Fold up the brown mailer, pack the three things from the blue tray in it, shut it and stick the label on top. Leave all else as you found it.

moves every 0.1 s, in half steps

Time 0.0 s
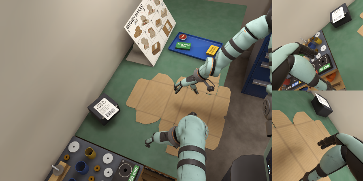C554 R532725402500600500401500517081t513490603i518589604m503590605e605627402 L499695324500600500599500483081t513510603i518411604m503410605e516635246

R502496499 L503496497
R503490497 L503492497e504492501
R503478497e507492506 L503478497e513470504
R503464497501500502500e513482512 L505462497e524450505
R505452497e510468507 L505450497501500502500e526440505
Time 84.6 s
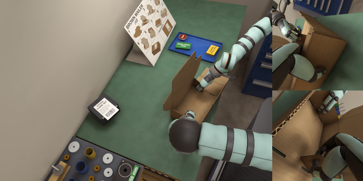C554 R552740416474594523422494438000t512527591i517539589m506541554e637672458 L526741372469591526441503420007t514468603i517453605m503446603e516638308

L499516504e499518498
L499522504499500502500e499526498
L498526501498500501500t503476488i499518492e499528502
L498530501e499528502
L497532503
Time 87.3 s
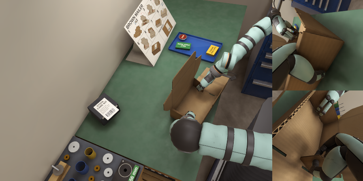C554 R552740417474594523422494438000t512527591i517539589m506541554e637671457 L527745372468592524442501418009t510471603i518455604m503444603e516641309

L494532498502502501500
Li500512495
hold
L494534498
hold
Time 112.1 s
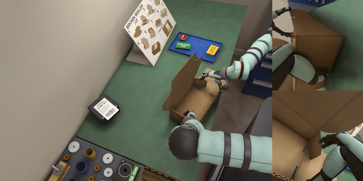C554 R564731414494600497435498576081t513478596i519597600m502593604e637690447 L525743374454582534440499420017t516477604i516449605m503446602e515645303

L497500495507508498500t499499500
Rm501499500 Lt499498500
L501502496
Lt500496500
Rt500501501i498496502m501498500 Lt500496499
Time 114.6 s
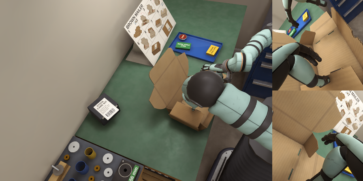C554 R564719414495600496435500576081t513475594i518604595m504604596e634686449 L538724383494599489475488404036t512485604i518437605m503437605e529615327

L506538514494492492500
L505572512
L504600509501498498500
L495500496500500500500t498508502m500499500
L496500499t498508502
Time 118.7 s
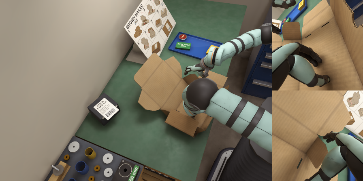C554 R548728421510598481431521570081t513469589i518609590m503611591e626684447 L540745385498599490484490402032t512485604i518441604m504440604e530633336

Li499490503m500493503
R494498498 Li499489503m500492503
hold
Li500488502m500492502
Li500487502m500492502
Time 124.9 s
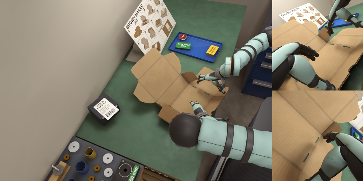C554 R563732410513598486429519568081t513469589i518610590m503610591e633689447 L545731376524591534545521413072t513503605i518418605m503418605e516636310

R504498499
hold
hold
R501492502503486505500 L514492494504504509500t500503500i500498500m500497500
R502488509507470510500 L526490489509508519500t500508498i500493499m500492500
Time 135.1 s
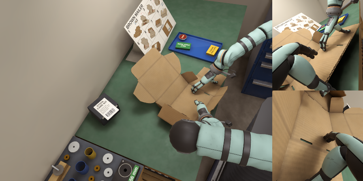C554 R560749423498600500407498462081t513469589i517610590m503611590e645678456 L548734379515593533530528409081t513511603i518411604m503410605e516643310

L486494521472510482500
L486496519470508481500
Rm500492506 L487500517469506483500
L487504515469506483500
L488504513469506483500
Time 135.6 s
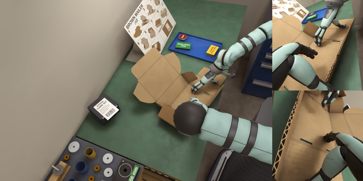C554 R560749423498600500407498462081t513469589i517610590m503611590e645678456 L545734383533594505526496403081t513512603i518411604m503410605e520633318

L488506513467504484500t500498501
L490510512466504486500
L491512510468504487500e513520529
L489512509468502487500t499495501e507530519
L490514506470502489500e510530522
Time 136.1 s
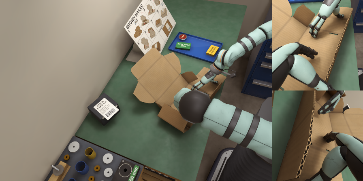C554 R560749423498600500407498462081t513469589i517610590m503611591e645678456 L542737385546585476520464409081t514513602i518411604m503410605e524635328

Rt501501501 L495514503477502493500t499494501e509530519
L498514499484502498500t499495501e507524512
L501510498492500500500t497495501
Rm501491505 L501508498498500499500t496495501
Lt497494501
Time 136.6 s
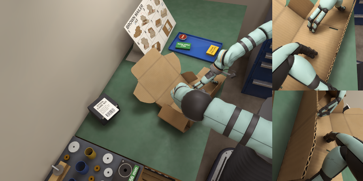C554 R560749423498600500407498462081t513469588i517610590m503611591e645678456 L542738385549580465518452414081t515511603i518411604m504410605e526639331

Lt496493501
Lt496494501
Rt501501502
Lt495496500
Lt494496500
hold
hold
Rm502491506
hold
Lt494496500
Rt501501501
L499508498m499499501
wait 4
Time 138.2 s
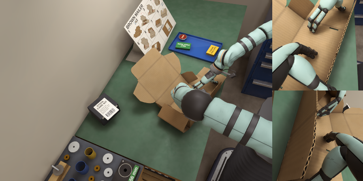C554 R560749423498600500407498462081t513469589i517610590m503611591e645678456 L542738385548581466519452414081t513508602i518411604m504411606e526639331

hold
Lm498498500
Rm501490505
hold
hold
Lm498497500
hold
Lt494497500
Lm498497499
hold
hold
Rm502490506
hold
Lm499497500
hold
hold
hold
hold
Rt502501501
Lm498496501
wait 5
Rm502489506 Lm499495499
Rt502501502
hold
Lm498495499
Rt503501501m501489506
hold
hold
Rt502502501 Lt495497500
hold
hold
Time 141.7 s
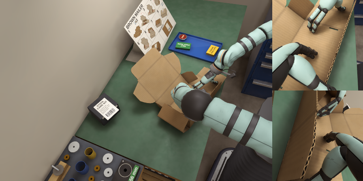C554 R560749423498600500407498462081t513469588i517610590m503611591e645678456 L542738385548580466519452414081t513508602i518411604m503411605e526639331

Lm498494499
hold
Rt503502502
hold
hold
Rm502489506
hold
hold
hold
hold
hold
Rt503502503
Lm498493499
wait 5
Rt502502502 L499510498
R504510499 L499512498
R504502499 L499516498m498493498
R502478499 Lt495497500
R501452498m501490505 Lm498492499
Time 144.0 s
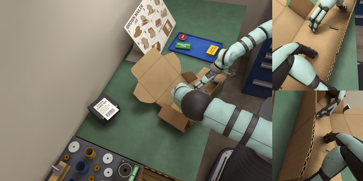C554 R561747423499600500407499462081t515470590i517610590m505604595e645677457 L542739385548581466519452414081t514509602i518411604m504412605e526639331

R496440499501506498500t499499499m499502499 Lm497491499
R496442499501514498500t498499499m499508496
R495448496500524500500t498499498m499509495 Lt493496500m497490499
R493452496500532500500t498499499
R493460496499532498500
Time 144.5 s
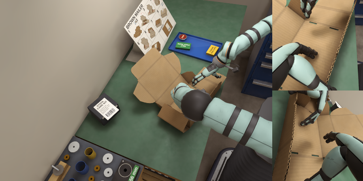C554 R560733422500600501402500479081t513469589i517610590m504609592e647672459 L542739385548581466519452414081t514509602i518411604m504412605e526639331

R490466497499532498500 Lm497489499
R485472500499532498500 Lt494496501
R482480503499534498500 Lm496488499
R479484507497536495500
R475490507496536493500
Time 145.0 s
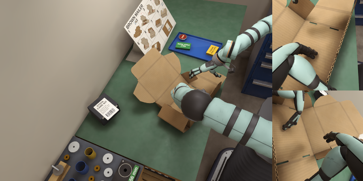C554 R557726422502600498401503511081t512469589i517610590m504610591e642673458 L542738385548581466519453414081t514510602i518411604m504412606e526639331

R472494511496536493500 Lm496487498
R471496513496536493500
R474496511496536493500 Lm496487497
R474496511496534493500
R473498513496534491500 Lm495486497
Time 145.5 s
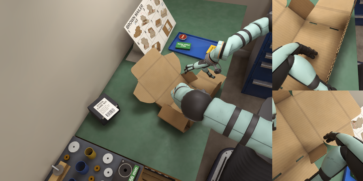C554 R550725425508599492411511544081t512469589i517610590m504610591e632674455 L542738385548581466519453414081t514510602i518411604m504412606e526639331

R473498513496534491500
R474498511496534493500 Lm495486497
R474498509496534493500
R479500507498530493500 Lt495496500m495485496
R489506503497524495500
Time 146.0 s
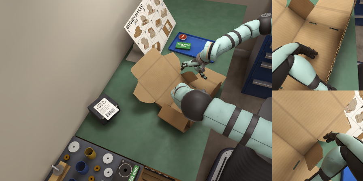C554 R544724427512598485430519569081t512469589i517610590m504610591e622674451 L542738385548581466519453414081t514510602i518411604m504412606e526639331

R501512496499514498500e492500498
R509516490
R509512492 Lm495484496
hold
hold
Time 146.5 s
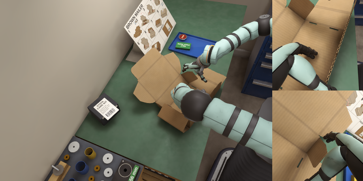C554 R545727426512598484435520573081t512469589i517610590m504610591e621675450 L542738385548581466519453414081t514509602i518411604m504412605e525639330

Lm495483496
hold
Lm494483496
R498500501
R495500503 Lm494482495
R495500503
hold
Lm494481495
hold
Lt496497500
hold
Lm494480494
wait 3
Lm494479494
hold
hold
Lt496497501
Lm494478494
hold
Lm494478493
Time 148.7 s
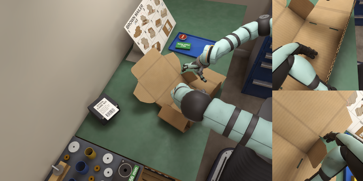C554 R545727426512598484435520573081t512469589i517610590m504610591e621675450 L542738385548581466519453414081t514509602i518411604m504411606e525639330

hold
Lt496497500m494478493
hold
Lm494478492
hold
Lm494477492
hold
hold
hold
hold
hold
hold
Lm494476492
hold
hold
Lm493476492
hold
hold
hold
hold
hold
Lm493475491
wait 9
R497498503t500501501i500498502m500499501
R495498505498502499500t500504504i500494505m500495504
R494498507i500494505
R494496507499500498500t500504503i500493505m500495504
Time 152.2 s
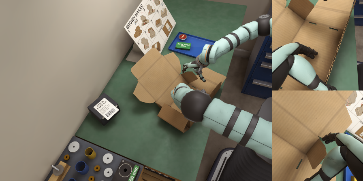C554 R544727427512598483435521573081t512472593i517605595m504606595e621674450 L542738385548581466518453414081t514508602i518411604m503411605e525639330

R495496505499500498500t500503502m500495504
R495496505
R496496507498500499500t500502502m500497502
R496498507t500503502
R497498503499500498500t500503502
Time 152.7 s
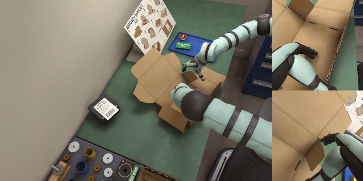C554 R543726428514597482436523573081t513476596i517601597m504601598e620674450 L542738385548581466518453414081t514508602i518411604m503411605e525639330

Rt500501500i500497502m500499501
R498500501t500505502i500494502m500497501
Rt500501500i500499500m499500500
Rt500500501i501502499m500501500 Lm494474491
hold
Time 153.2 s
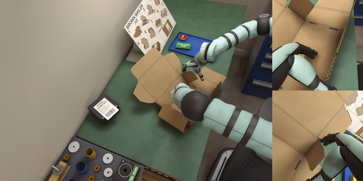C554 R543726428514597481436523573081t513479597i518599598m503601599e620673450 L542738385548581466518453414081t514508602i518411604m503411605e525639330

Rt500499500
Lm494474490
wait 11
R500502500
R502506499
R503506497
R505506495 Lm494473490
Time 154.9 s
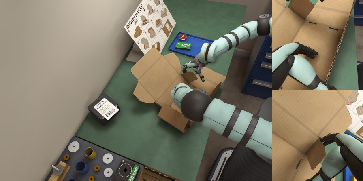C554 R544727427514597482436523573081t513478597i518600597m504601599e620674450 L542738385548581466518453414081t514508602i518411604m503411605e525639330

R511502491
R515498485
R520494481498498499500 Lm494473489
R523494477498496499500
R524498476
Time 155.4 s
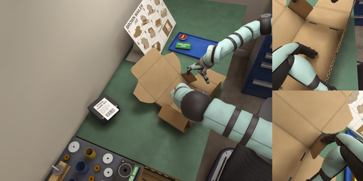C554 R549726422514597481435523572081t513478597i518600597m504602599e623674451 L542738385548581466518453414081t514508602i518411604m503411605e525639330

R523502477500496500500
R521506479502496501500
R519510483504498501500
R516512486505498504500
R512512487507498506500
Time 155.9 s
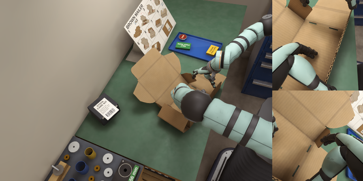C554 R555728417513598484433521571081t513478597i518600597m504601599e626676452 L542738385548581466518453414081t514508602i518411604m503410605e525639330

R507512490510498509500
R504510495512500510500
R502510499512500510500
R501510498511500512500
R500510500511500512500 Lm493474490
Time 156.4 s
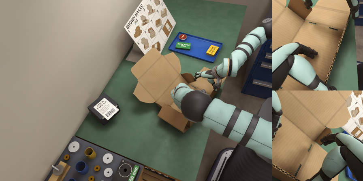C554 R557731415502600495431505572081t513478597i518600597m504601599e628680450 L542738385548581466518453414081t514508602i518411604m503410605e525639330

R499510502510500509500
R498508499510500509500
R498506499509500511500
R498504501507500506500
hold
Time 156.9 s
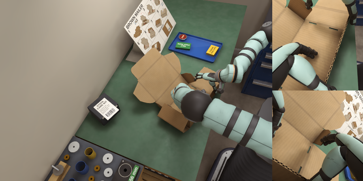C554 R557733415494600504431493572081t513478597i518600597m504601599e629684449 L542738385548581466518453414081t514508602i518411604m503410605e525639330

hold
Lm494474490
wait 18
Rt501500499
hold
Rt500499499 Lm494475491
Rt500498500
Rt501499500
hold
Rt499500500
Rt499500500
hold
Rt500501500
hold
hold
Rt500500501
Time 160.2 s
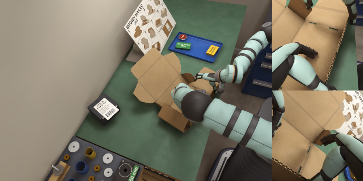C554 R557733415494600504431493572081t513478596i518600597m504601599e629684449 L542738385548581466518453414081t514508602i518411604m503410605e525639330

hold
Rt499500501
hold
Rt499501500
Rt499501500
hold
Rt500501500
Rt501501500
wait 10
Rt499500501
hold
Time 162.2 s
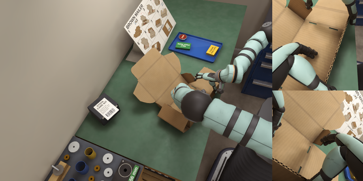C554 R557733415494600504431493572081t513478597i518600597m504601599e629684449 L542738385548581466518453414081t514508602i518411604m503410605e525639330

Rt499500500 Lm495475491
hold
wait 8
Rt500499500m499499499
Lm494476491
hold
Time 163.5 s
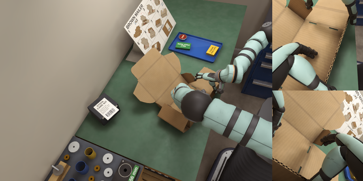C554 R557733415494600504431493572081t512478597i518600597m503600598e629684449 L542738385548581466519453414081t514508602i518411604m504410605e525639330

Rt501500500m500501500
hold
Rt501501500
Rt500501500
hold
Lm494476492
Rm501500501
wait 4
Rm501500500
Rt499500501
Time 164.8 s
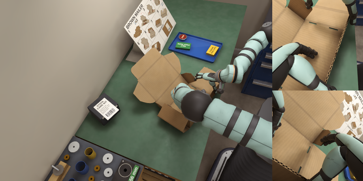C554 R557733415494600504431492572081t513478597i518600597m504601599e629684449 L542738385548581466519453414081t514508602i518411604m503410605e525639330

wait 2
Rt499501500
Rt500501500
Rm500500499
hold
Rt500501500
hold
Rm499500500
hold
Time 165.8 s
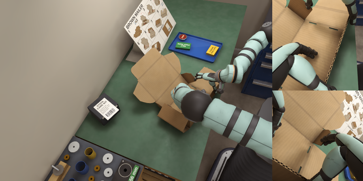C554 R557733415494600504431493572081t513478597i518600597m504601598e629684449 L542738385548581466519453414081t514508602i518411604m504410605e525639330

hold
hold
hold
Lm494477492
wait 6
Rt500499500
hold
hold
hold
hold
hold
Rt500501501
hold
hold
Rt500501500
Rt499501500
Rt500501500
Lm494477493
hold
hold
Rt500501500
hold
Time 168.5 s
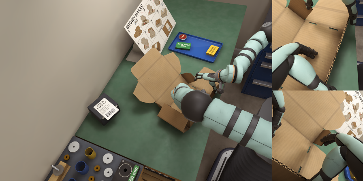C554 R557733415494600504431493572081t513479597i518600597m503601598e629684449 L542738385548581466519453414081t514508602i518411604m504411606e525639330

Lm494477492
hold
hold
hold
Lm494477491
hold
hold
Rt500500501 Lm494477492
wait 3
Lm493476492
Rt499500500
hold
L499516498m494477492
hold
Rt500501500
Lm494477493
hold
Rt500501500
Rt500499498i500502498m501502499
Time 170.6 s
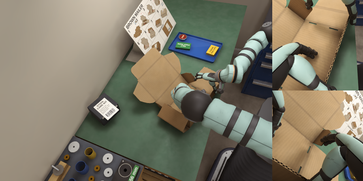C554 R557733415494600504431493572081t513478597i518600597m503601598e629684449 L542738385548581466519453414081t514508602i518411604m503411605e525639330

R496488501498500499500t499496496i500505496m501505497
R492474500495502496500t499494495
R484470499488506490500t500495496m500503498 Lm494477492
R474472497482510484500t501499500
R462478504480512482500
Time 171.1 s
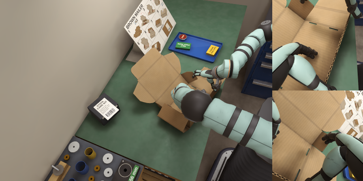C554 R555728414501600496434504575081t513473593i518605594m504606595e625681449 L542738385548581466519453414081t514508602i518411604m503411605e525639330

R452488515480512484500
R456498525483510487500
R463506529486508490500 Lm494476492
R479510529
R496512528498502499500
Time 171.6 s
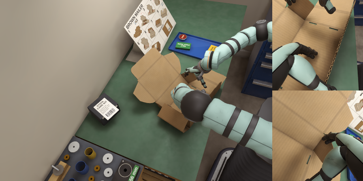C554 R545727419511598482442521579081t513474594i518605593m504606595e618678447 L542738385548581466519453414081t514508602i518411604m504411605e525639330

R507512527
R509508527 Lm494476491
R495492524
R480478519
R484484520
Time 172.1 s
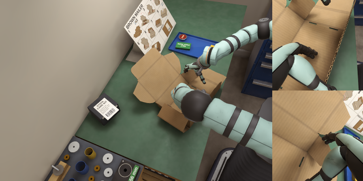C554 R545727425511598481442521579081t513474594i518605593m504606595e620677448 L542738385548581466519453414081t514508602i518411604m504411605e525639330

R493500523
R499506518
Lm493476491
hold
hold
hold
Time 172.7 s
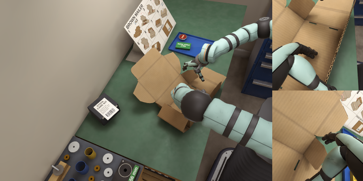C554 R544727429511598482442521579081t513474594i518605593m504606595e621677449 L542738385548581466519453414081t514508602i518411604m503411605e525639330

hold
hold
hold
hold
Lm493476492
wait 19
Lm493477492
hold
hold
hold
hold
hold
hold
hold
hold
hold
hold
hold
Lm493477493
hold
hold
hold
Lm493477492
hold
hold
hold
Lm493476492
hold
Lm493476491
hold
hold
hold
hold
R500504500501498496500
R502508499504496493500
R503508497507496491500
R504508495504496493500
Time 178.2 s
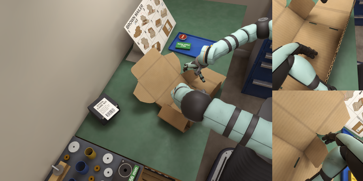C554 R545728428516598485441521578081t513474594i518605593m504606595e620677448 L542738385548581466519453414081t514508602i518411604m503411605e525639330

R509504490
R516498486501500498500 Lm493475491
R522494481i499499501
R525494478
R525498478
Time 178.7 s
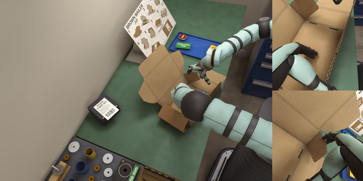C554 R551728423516598486441521578081t513474594i519607593m503606595e622677449 L542738385548581466518453414081t514508602i518411604m503411605e525639330

R525502478m500499501
R524506480500500500500i498496503
R522510481502500501500m501498501
R519514485504500501500i498494504m501497501
R514518487505500504500
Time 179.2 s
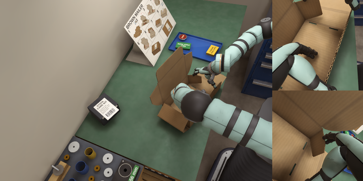C554 R557729418513599491440515578081t513473594i519608592m503607595e624679450 L542738385548581466518453414081t514508602i518411604m503410605e525639330

R509518492507502504500i497492504
R505518497509502505500
R502518499509500505500i497492504
R502518499507500504500i498492504
R500516500507502504500i498492504m502498500
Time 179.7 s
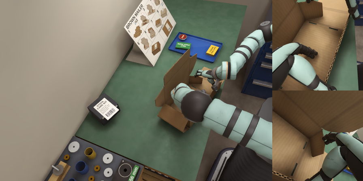C554 R558732417505600502440501580081t513474594i518606593m503605595e625682448 L542738385548581466518453414081t514508602i518411604m503410605e525639330

R499516502509502505500
R499516502509500505500m502499500
R499516502507500504500i498493504
R499512502503500503500m501500501
Lm493475490
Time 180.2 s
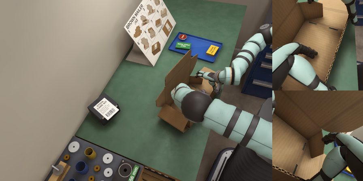C554 R559733417498600510440491579081t513473594i517603595m504605595e626685447 L542738385548581466519453414081t514507602i518411604m503410605e525639330

R496510505m501501501
hold
Ri500496503m501500500 Lm493476491
Ri500497502m500499500
hold
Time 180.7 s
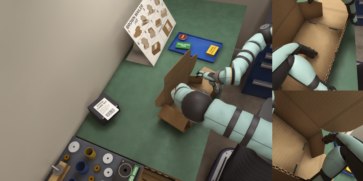C554 R559733417499600510440491579081t513473594i517604595m504606595e626685447 L542738385548581466518453414081t513507602i518411604m503410605e525639330

hold
Rt500501499
Ri501497501m500498500
Lm494477492
Rt500503502i501498501
Rt500502502
Rt500505503i500496502m500498501
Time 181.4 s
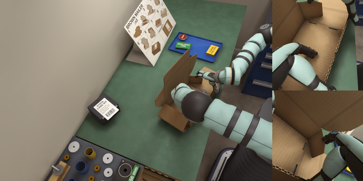C554 R559733416499600510440492579081t512471591i517604594m503606594e626685447 L542738385548581466518453414081t513507602i518411604m503410605e525639330

Rt500504503i500496502
hold
Lm494478493
hold
hold
hold
hold
hold
hold
Lm495478493
hold
hold
hold
hold
hold
Lm495479493
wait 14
Lm495480493
hold
hold
hold
hold
hold
hold
Lm495480494
hold
hold
hold
hold
R496512505e496496501 L501512498e497516495
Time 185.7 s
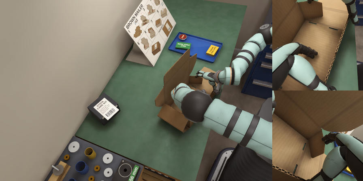C554 R559733417499600510440491579081t512472593i517604594m503605595e626685447 L542738385548581466519453414081t513507602i518411604m503410605e525639330

R494514507 L501506498e494514492
L498502499e494508490
L500496500m496483495e496502493
L501480496t501503501m496487495e493488488
L500462492t502504501m498493497e488474476
